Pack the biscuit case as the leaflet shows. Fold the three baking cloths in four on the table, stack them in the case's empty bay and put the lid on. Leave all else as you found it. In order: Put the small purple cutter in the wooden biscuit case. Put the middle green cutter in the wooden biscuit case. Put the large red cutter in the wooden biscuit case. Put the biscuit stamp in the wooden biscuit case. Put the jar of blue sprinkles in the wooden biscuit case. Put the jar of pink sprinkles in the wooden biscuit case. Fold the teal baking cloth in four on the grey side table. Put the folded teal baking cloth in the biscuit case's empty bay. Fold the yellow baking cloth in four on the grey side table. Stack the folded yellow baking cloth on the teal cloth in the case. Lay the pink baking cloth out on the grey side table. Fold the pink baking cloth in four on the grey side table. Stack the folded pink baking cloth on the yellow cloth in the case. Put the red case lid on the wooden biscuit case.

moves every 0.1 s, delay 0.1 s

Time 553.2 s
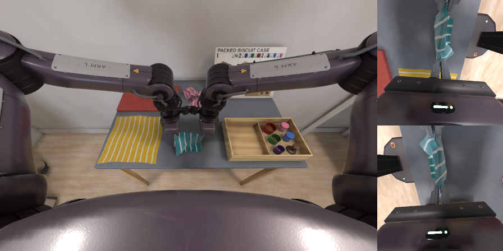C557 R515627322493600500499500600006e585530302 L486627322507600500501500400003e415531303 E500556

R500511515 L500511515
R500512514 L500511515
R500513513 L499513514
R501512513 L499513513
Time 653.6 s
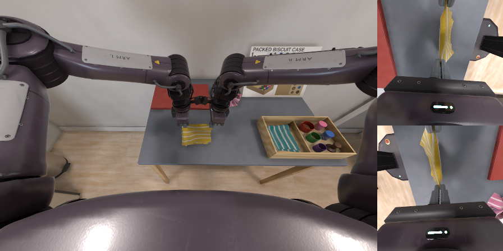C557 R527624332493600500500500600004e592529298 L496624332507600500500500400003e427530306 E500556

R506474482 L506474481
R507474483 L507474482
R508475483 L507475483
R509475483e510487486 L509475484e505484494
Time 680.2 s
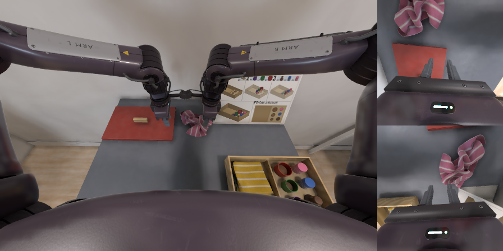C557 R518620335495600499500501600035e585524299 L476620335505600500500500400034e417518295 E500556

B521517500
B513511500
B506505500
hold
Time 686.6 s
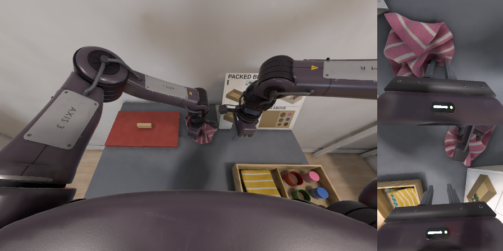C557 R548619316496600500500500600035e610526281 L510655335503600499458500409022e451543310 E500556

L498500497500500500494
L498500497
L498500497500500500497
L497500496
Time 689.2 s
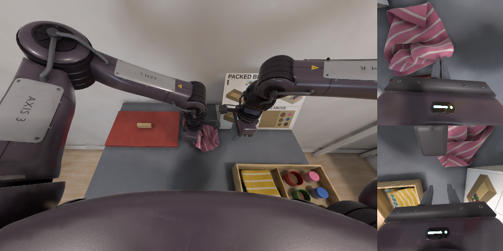C557 R548619316496600500500500600035e611526281 L506638320503600499476500403002e440532309 E500556

L499499499
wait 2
B494502500
B482505500
B469508499
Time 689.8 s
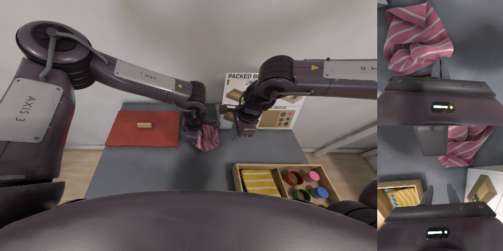C557 R548619316496600499500501600035e610525280 L506639319503600499476499403002e440532308 E500556

B459511499
B450513499
B444515499
B441516499
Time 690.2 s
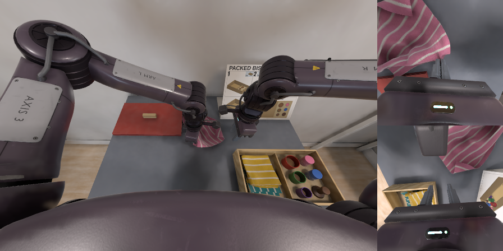C557 R548618316496600500500500600035e612525283 L506638319503600499476500403002e440532311 E500556

B440516499
B442516499
B446515499
B453513499
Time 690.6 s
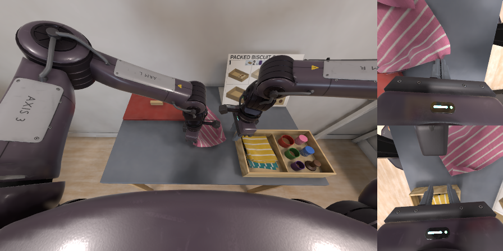C557 R548618317496600500500500600035e611526284 L506638320503600499476500403002e441532312 E500556

B463510499
B474507499
B485503500
hold
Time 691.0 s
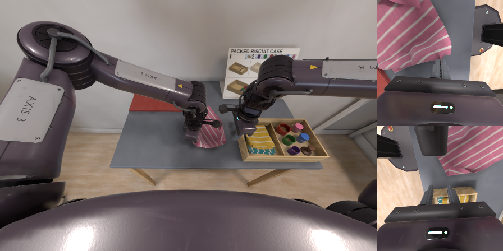C556 R548618318496600500500500600035e611526284 L506638321503600499476500403002e441532311 E500556

hold
hold
hold
hold
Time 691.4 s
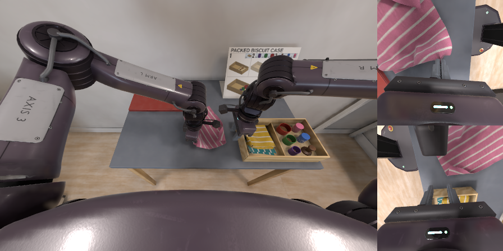C557 R548619316496600499500501600035e610525280 L506639320503600499476499403002e440532308 E500556

hold
hold
R500500500
hold
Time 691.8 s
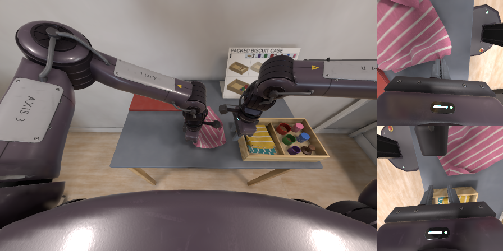C557 R548618317496600500500500600035e611526281 L506638320503600499476500403002e440532309 E500556

hold
hold
L498500497500499500500
L497501496500497500500
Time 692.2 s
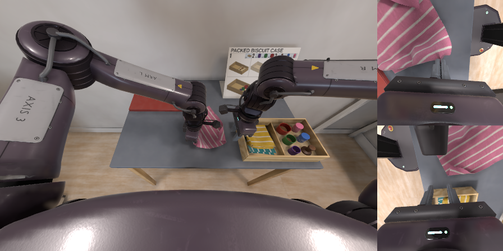C557 R548619316496600500500500600035e611526281 L506638320503600499476500403002e440532309 E500556

L495504493500494500500
L493506490500492500500
L492507488500491500500
L492506488500490499500
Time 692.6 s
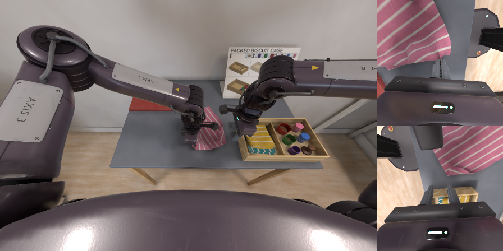C557 R548619316496600500500500600035e611526281 L504641317503600499486500401002e438534309 E500556

L492507488500490499500
L492507488500490500500
L492508489500490500500
L493508489500491500500
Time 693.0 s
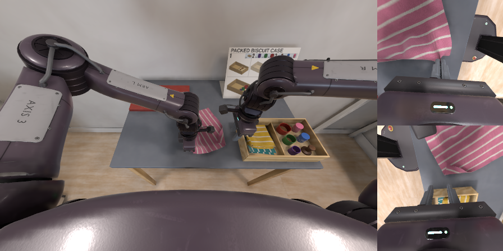C557 R548619316496600500500500600035e611526281 L501644312504600500501500400002e435537309 E500556

L495508490500492500500
L496507491500493500500
L496507493501493500500
L497508493500493500500
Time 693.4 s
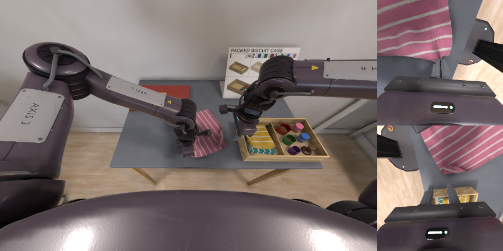C557 R548619316496600500500500600035e611526281 L499647309504600500512500401002e433540310 E500556

L497508493500494500500
L497508493500494500500e501505501
L498508493500494500500e502505501
L498508493500494500500e501507500
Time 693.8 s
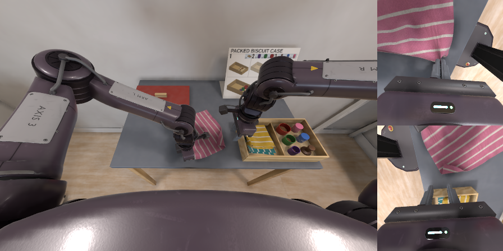C557 R548619316496600500500500600035e611526281 L498652306503600501523500403002e433544310 E500556

L497508493500494500500e501508500
L498505495500495500500
L498503497500497500500
L498504497500498500500
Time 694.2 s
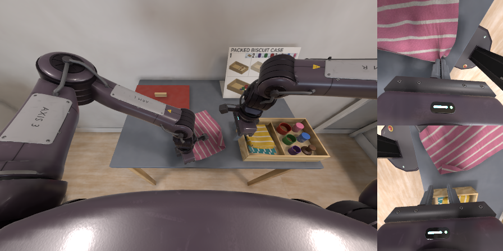C557 R548618316496600500500500600035e611525281 L497654304503600501531500405002e433545310 E500556

hold
L499501498
L499501498500500500500
hold
L499501498500500500534
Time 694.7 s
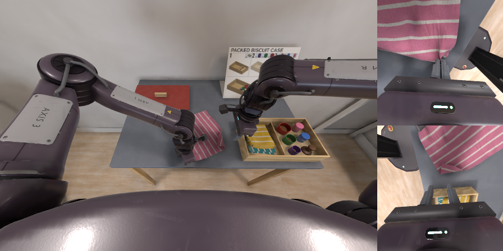C557 R548618316496600500500500600035e611525281 L497654303503600501532500405002e433546310 E500556

hold
L499500496
L500500494
L501499493
L502498493
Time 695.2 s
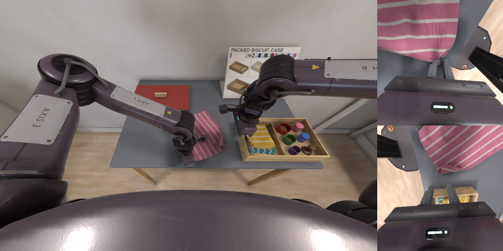C557 R548618316496600500500500600035e611525281 L497654302503600501532500405022e433546310 E500556

L502498493
L501497495
L500495497
L499493498
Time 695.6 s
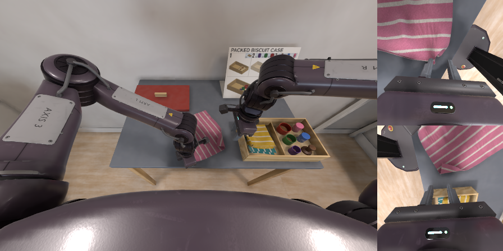C557 R548618316496600500500500600035e611525281 L499654300503600501532500405036e434546310 E500556

L499490498
L499487499
L499485500
L498485501
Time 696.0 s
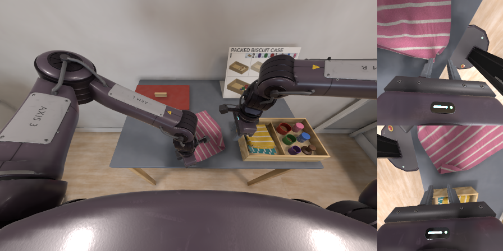C557 R548618316496600500500500600035e611525281 L499649299504600501532500405036e433544310 E500556

L498486502
L499492501
L499497500
hold
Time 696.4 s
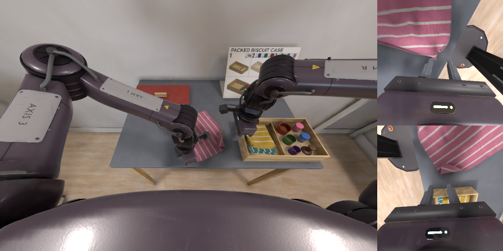C557 R548618316496600500500500600035e611525281 L498644300503600501532500405036e431541310 E500556

hold
R497501503500498500500 L498499502500501500497
R495505509500495500500 L496498505500501500497e499495499
R492510517500491500500 L494498511500502500500
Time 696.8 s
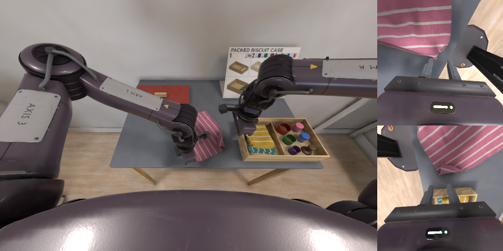C557 R548618317496600500499500600035e610525281 L498644301503600501531500405036e431540310 E500556

R490513523500488500500 L492497516500504500500
R489515527501486499500 L492496518500505500500
R488515528501485500500 L491495518500504500500
R489516527500486500500 L492496518500504499500
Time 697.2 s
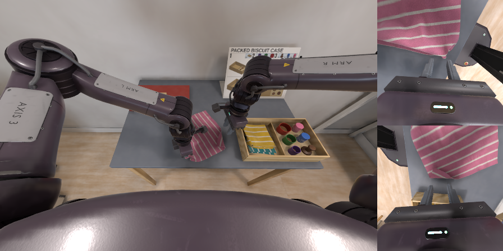C557 R543625329497600499479500598035e603527289 L495643308503600501526500403033e428538308 E500556

R490517526501486500500e475504520 L493498517500504499500
R491519523501488500500 L494500516501504500500
R492519520501490500500 L495501515501504501500
R492520518500490500500 L496502514500504500500
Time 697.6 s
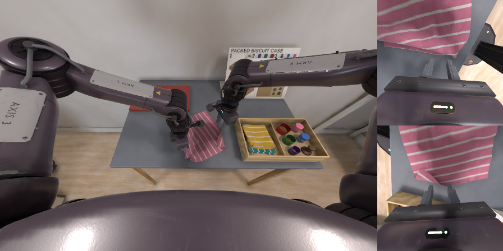C557 R539634340497600498461500592035e594529297 L492643316504600501520500402033e426537308 E500556

R493521517501490500500 L497503513500504500500
R495520512501493500500e489520510 L498505510
R497517506e493518507 L499507505500501500500
R499514502500499500500e494512505 L499508502
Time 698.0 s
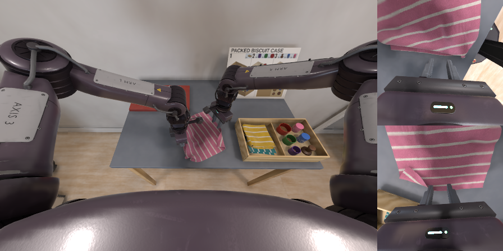C557 R537643346497600498450500586035e587535302 L491645322503600500515500401033e426538308 E500556

R499510500e497509503 L500508499
R500507499e498507502 L500505499
R500504499 L500503499
hold
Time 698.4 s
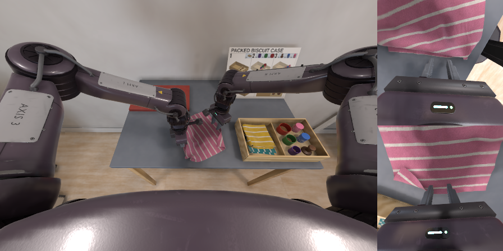C557 R537647347497600498449500586035e585539304 L491648322503600500515500401033e427540308 E500556

hold
hold
R500502498 L500502499
R500504498 L499505499
R499507499 L499509499
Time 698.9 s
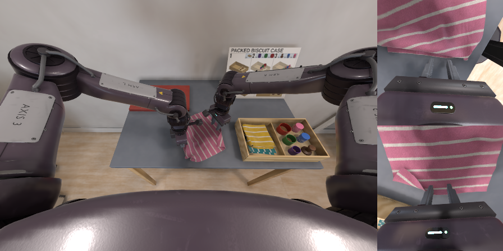C557 R537649347497600498449500586035e585540304 L491649322503600500515500401033e427540308 E500556

R499508499 L499511500e504506502
R499509499 L500511500e506505502
R499509499 L501509499
R500508498 L503506499
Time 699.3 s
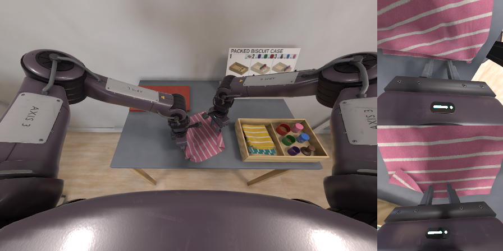C557 R536653347497600498449500586035e584542305 L491654322503600500515500401033e428543309 E500556

R500505499 L504503500
R499504499 L503502499
R499503499 L501502499
R499502499 L499502499
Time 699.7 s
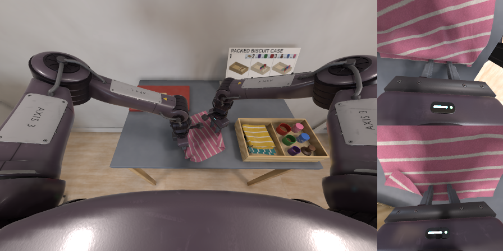C557 R536656347497600498449500586035e584544305 L493656322503600500515500401033e430545309 E500556

R500501499
L499502499
hold
hold
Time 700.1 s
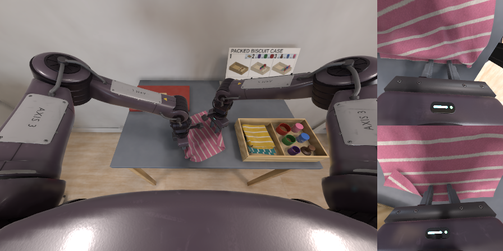C557 R536656347497600498449500586035e583545306 L493656323504600501515500401033e430545310 E500556

R500501499500500500494 L499502499500500500494
hold
hold
L499501499
hold
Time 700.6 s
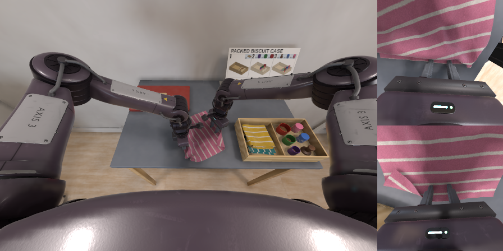C557 R536656347497600498449500586032e583545306 L493656323504600501515500401031e430545310 E500556

R500501498500500500496 L499501499500500500497
hold
R500501499500500500497
hold
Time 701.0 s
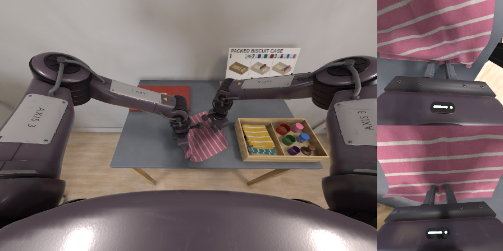C557 R536656347497600498449500586025e584544305 L493656323504600500515500401024e430545310 E500556

hold
R500501499500500500494 L499501499500500500494
hold
R500501498500500500497 L499501499500500500496
